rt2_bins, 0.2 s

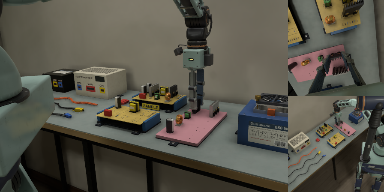R 493 469 52, -1 0 -100, 60 80 -1, 43. Base. Camera 266 -428 350, 5 96 -28, 100 -7 -5

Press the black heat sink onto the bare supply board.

0 127 128 143 128 128 124 193 128 128 128
